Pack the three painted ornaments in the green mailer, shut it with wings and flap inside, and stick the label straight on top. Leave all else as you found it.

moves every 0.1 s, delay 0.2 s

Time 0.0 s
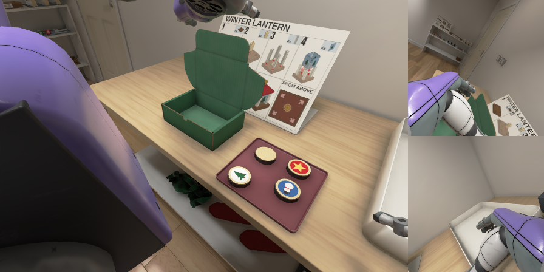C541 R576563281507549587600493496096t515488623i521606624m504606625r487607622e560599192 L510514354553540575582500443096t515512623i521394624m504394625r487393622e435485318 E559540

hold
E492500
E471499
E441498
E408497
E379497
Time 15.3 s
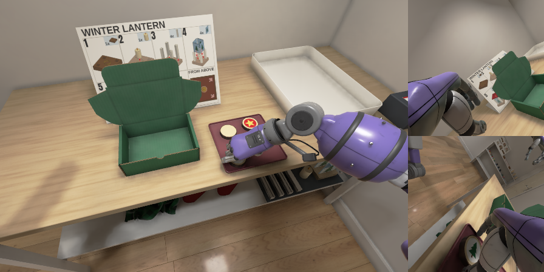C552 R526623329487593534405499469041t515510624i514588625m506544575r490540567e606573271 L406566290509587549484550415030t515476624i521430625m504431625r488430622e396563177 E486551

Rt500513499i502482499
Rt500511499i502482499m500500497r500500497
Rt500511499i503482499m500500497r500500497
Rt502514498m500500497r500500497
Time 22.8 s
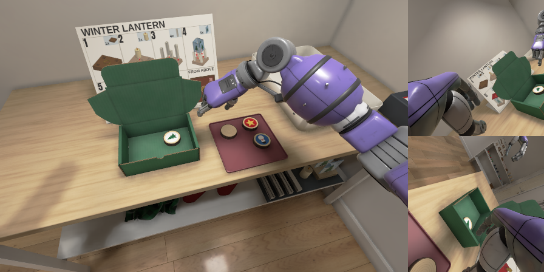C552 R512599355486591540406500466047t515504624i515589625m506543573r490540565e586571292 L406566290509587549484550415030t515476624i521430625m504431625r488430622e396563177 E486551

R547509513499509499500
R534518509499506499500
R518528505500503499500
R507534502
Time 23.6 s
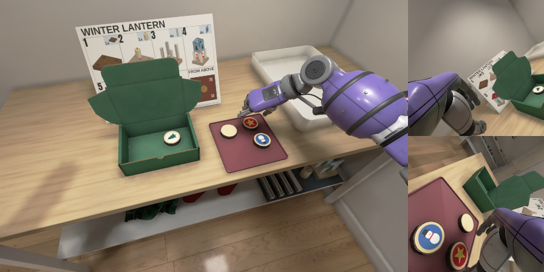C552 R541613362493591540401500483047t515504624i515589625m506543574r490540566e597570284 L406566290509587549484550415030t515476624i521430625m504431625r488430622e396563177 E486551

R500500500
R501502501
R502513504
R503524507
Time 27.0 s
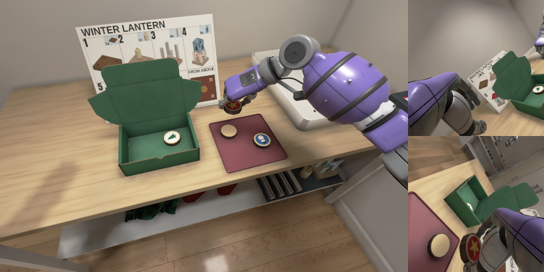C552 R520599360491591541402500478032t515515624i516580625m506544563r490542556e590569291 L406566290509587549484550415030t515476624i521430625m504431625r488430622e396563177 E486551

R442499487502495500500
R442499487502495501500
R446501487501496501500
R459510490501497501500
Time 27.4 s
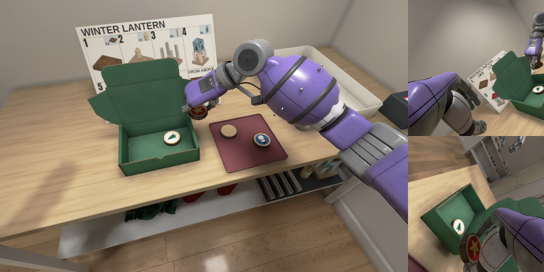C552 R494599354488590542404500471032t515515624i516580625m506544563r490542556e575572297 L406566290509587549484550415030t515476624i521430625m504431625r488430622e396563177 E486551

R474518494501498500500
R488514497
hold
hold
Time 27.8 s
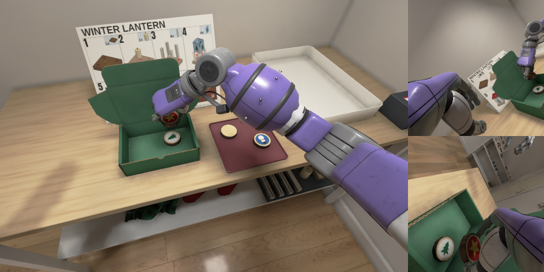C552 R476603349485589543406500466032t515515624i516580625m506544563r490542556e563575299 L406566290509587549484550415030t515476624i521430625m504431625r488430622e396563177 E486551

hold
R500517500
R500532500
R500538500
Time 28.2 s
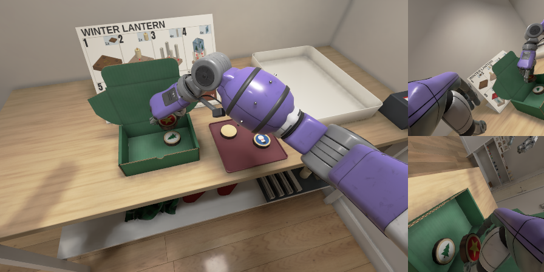C552 R475604349485589543406500466032t515515624i516580625m506544563r490542556e562576298 L406566290509587549484550415030t515476624i521430625m504431625r488430622e396563177 E486551

R500535500
R500529500
R500521500t500511499i500488499r500501500
R501512500t500504500i500496500r500501500
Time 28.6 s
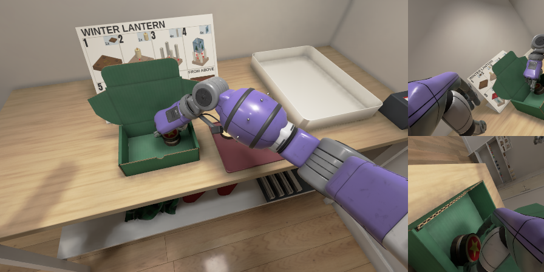C552 R475620349485589543406500466032t515515624i516580625m506544563r490542556e561580295 L406566290509587549484550415030t515476624i521430625m504431625r488430622e396563177 E486551

R501507500t502500500i501501500r500499500
Rt502498500i501503500r500499500
Rt502498500i501503500
Rt501498500i501504500
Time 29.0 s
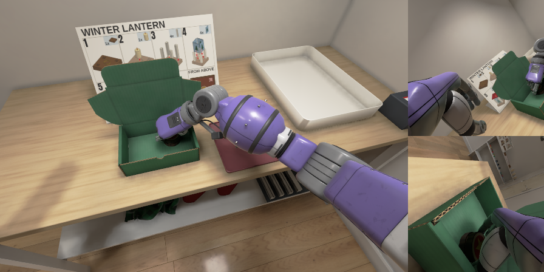C552 R475624349485589543406500466034t514514624i515580625m506544563r490542556e561582293 L406566290509587549484550415030t515476624i521430625m504431625r488430622e396563177 E486551

Rt500494500i500508500m500500502r500500502
Rt500492500i500509500m500499506r500499505
Rt500493500i500509500m500499507r500498506
Rt500498500i500506500m500499507r500499506
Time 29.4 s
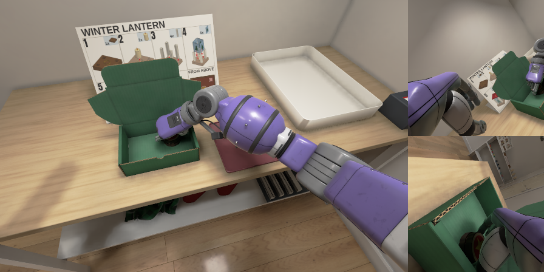C552 R475624349485589543406500466040t515509624i515584625m506544564r490542557e561582293 L406566290509587549484550415030t515476624i521430625m504431625r488430622e396563177 E486551

Ri500504500m500500505r500499505
Rt501501500r500500503
Rt501503500i501498500r500500502
Rt501508500i501491500r500500499
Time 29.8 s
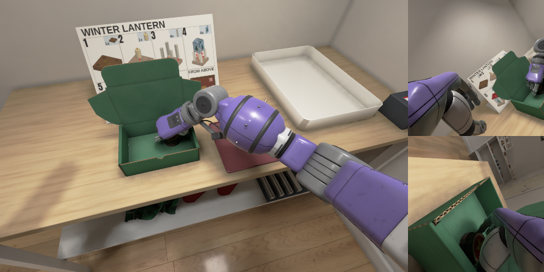C552 R475624349485589543406500466047t514505624i515591625m506543573r490540565e561582293 L406566290509587549484550415030t515476624i521430625m504431625r488430622e396563177 E486551

Rt501514500i501485500m500500497r500500497
R500500500t501513500i501485500
R500494500t501505500i501493500m500500497r500500497
R500485500t501506499i501494499m500500497r500500497
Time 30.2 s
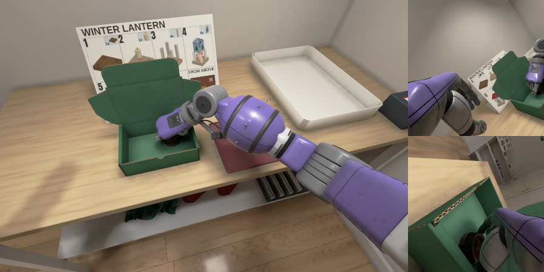C552 R475624349485589543406500466033t515514624i515581625m506543572r490540563e561582293 L406566290509587549484550415030t515476624i521430625m504431625r488430622e396563177 E486551

R500470501t500502500i500499500m500500497
R501460501t499500500i499501500r500501499
R504454501m500500501r500501502
R510458500499501500500m500500502r500500502
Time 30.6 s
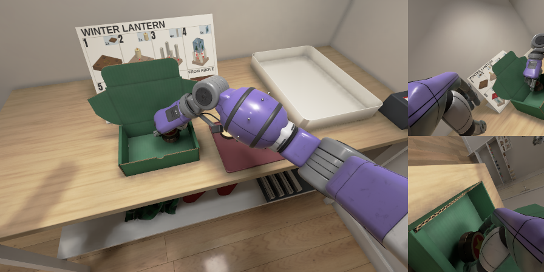C552 R475615349485589543406500466033t515515624i515581625m506543568r490540560e562580295 L406566290509587549484550415030t515476624i521430625m504431625r488430622e396563177 E486551

R526471502498502500500i500499500m500500501r500499500
R543485503498504500500t501498500i501501500
R554496503498505500500t501492500i501507500m500500502r500500502
R561499502498506499500t500490500i500508500m500500504r500500504
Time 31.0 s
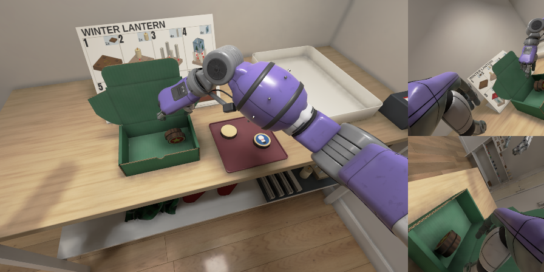C552 R483600350486590542405500468033t514514624i515581625m506543569r490540561e567575298 L406566290509587549484550415030t515476624i521430625m504431625r488430622e396563177 E486551

R561501500497506499500m500500504
R560500498497506499500r500500502
R560500495497506499500t500499500m500500501r500500501
R561500493497506499500m500500501r500500501e545482473
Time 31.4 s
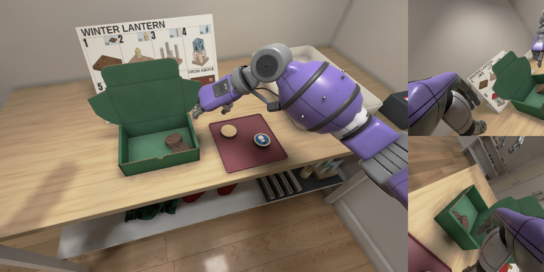C552 R509599350490591540403500477046t515505624i515589625m506543573r490540565e586573291 L406566290509587549484550415030t515476624i521430625m504431625r488430622e396563177 E486551

R560501491498506500500
R557502490498505500500
R549508491498504499500
R535517494498503499500
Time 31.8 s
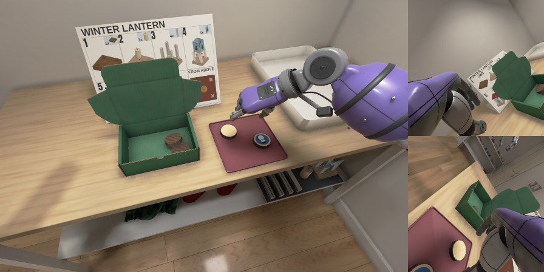C552 R536599347494592538401499486047t515504624i515589625m506543574r490540566e605565280 L406566290509587549484550415030t515476624i521430625m504431625r488430622e396563177 E486551

R520529497
R507535499
R501524500
R499508500500501500500
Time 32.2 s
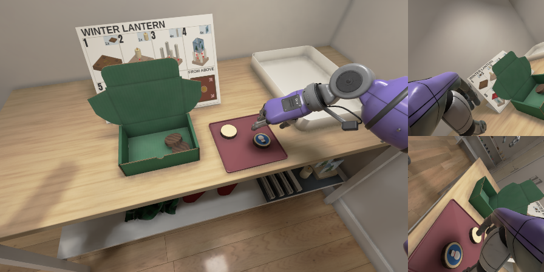C552 R549609344496593536401500489047t515504624i515589625m506543574r490540566e613561271 L406566290509587549484550415030t515476624i521430625m504431625r488430622e396563177 E486551

hold
R500500499
hold
R500502501
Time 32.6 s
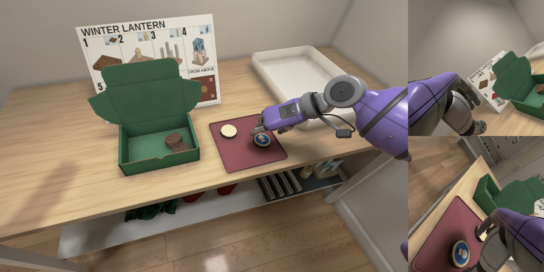C552 R549613344496593536400500490047t515504624i515589625m506543574r490540566e612563270 L406566290509587549484550415030t515476624i521430625m504431625r488430622e396563177 E486551

R500513504
R500524506
R499526505
R499522502
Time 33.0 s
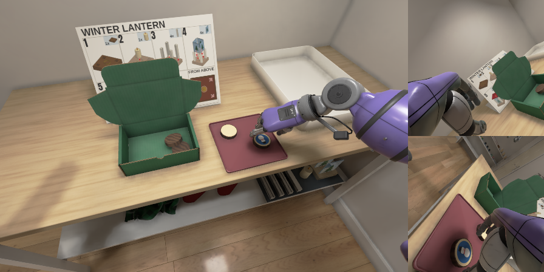C552 R549617345496593536400500490047t515504624i515589625m506543574r490540566e612564270 L406566290509587549484550415030t515476624i521430625m504431625r488430622e396563177 E486551

R500513500
hold
Rt501500500
Rt501502500i500497500
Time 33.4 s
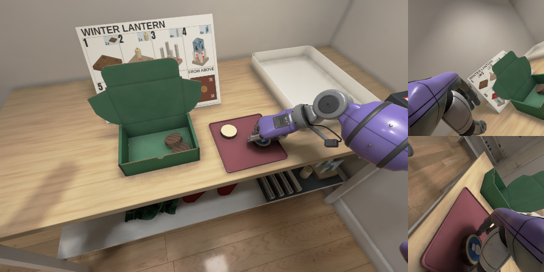C552 R548624346496593537400500490047t514504624i515589625m506543574r490540566e609569271 L406566290509587549484550415030t515476624i521430625m504431625r488430622e396563177 E486551

Rt501508500i500491500
R501502500t501512500i500488500
Ri501495500
Rt501504500i501495500
Rt501498500i500499500
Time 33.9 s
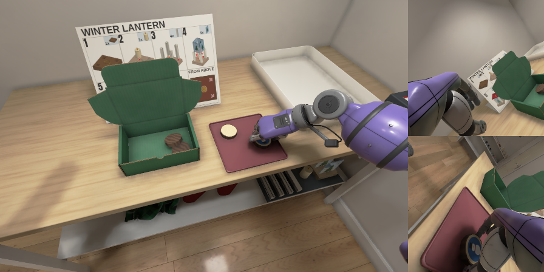C552 R549624346496593537400500490036t514511624i514581625m506543574r490540566e609569270 L406566290509587549484550415030t515476624i521430625m504431625r488430622e396563177 E486551

Rt502504500i501493500m500500499r500500499
Rt502510499i502488499m500500497r500500497
Rt502514499i502485499
Rm500500497r500500497
Rt502515498i502484498m500500497r500500497
Rm500500497
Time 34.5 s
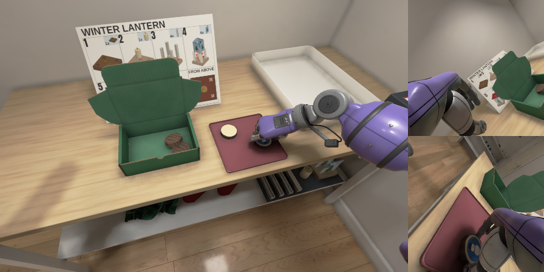C552 R548624346496593537400500490033t514513624i515579625m506543571r490540563e609569270 L406566290509587549484550415030t515476624i521430625m504431625r488430622e396563177 E486551

Rt502515498m500500497r500500497
R501502499
R501497499t501515498m500500497r500501497
R500489499
R500474500i501484497m500500497r500501498
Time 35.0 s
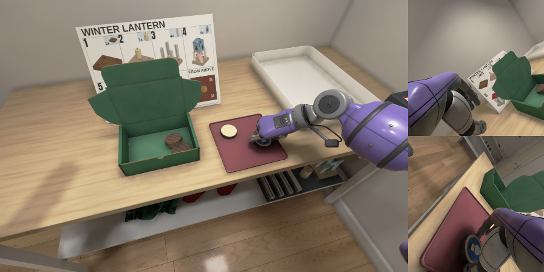C552 R548624346496593537400499490032t514514624i515579626m506543567r490540559e609569270 L406566290509587549484550415030t515476624i521430625m504431625r488430622e396563177 E486551

R499463500
R497456501
R491456500500499500500m500501499r500502499
R476468500501497500500
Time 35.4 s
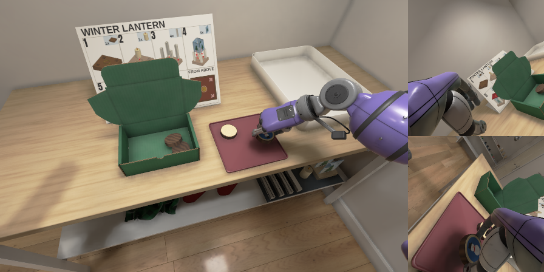C552 R548614346496593537400500490032t514513624i515578625m506543564r490541557e611565271 L406566290509587549484550415030t515476624i521430625m504431625r488430622e396563177 E486551

R460483501501496500500
R448493501501496501500
R442497501502495501500
R441499499502495500500
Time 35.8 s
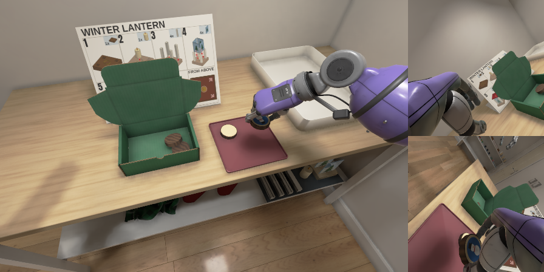C552 R538600346495593537401500487033t514513624i515578625m506544563r490543556e608564277 L406566290509587549484550415030t515476624i521430625m504431625r488430622e396563177 E486551

R439499497502495500500
R441499494502495501500
R443500491502495501500
R442500487503494501500
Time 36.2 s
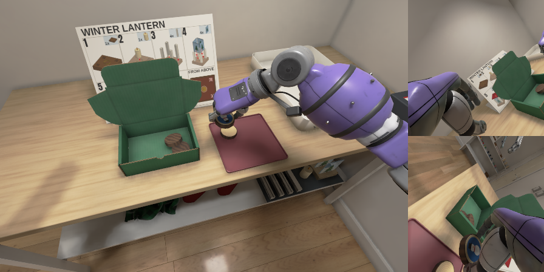C552 R512599346492592539402500480033t514513624i515578625m506544563r490543556e592571288 L406566290509587549484550415030t515476624i521430625m504431625r488430622e396563177 E486551

R443500485503494501500
R443500484502495501500
R447501483502495501500
R459510486502496501500
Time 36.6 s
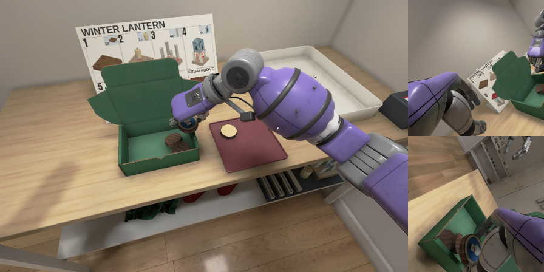C552 R487599341488590542404500472033t514513624i515578625m506544563r490543556e575576294 L406566290509587549484550415030t515476624i521430625m504431625r488430622e396563177 E486551

R475517492501498501500
R489514496
R497505499500499500500
hold
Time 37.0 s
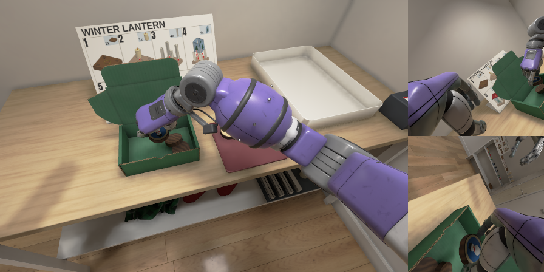C552 R469603335485589543406500467033t514513624i515578625m506544563r490543556e562579296 L406566290509587549484550415030t515476624i521430625m504431625r488430622e396563177 E486551

hold
R501516500
R501531500
R501538499
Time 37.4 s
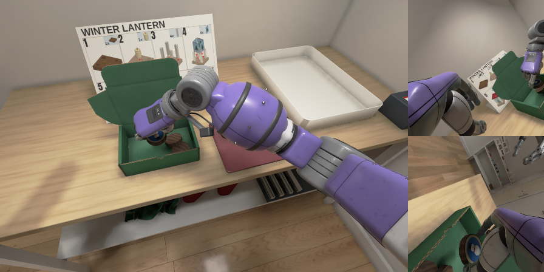C552 R468604335485589542406500466033t514513624i515578625m506544563r490543556e561580295 L406566290509587549484550415030t515476624i521430625m504431625r488430622e396563177 E486551

R500535500
R500527500
R500520499t500512499i501488499
R501512499t501504500i500496500
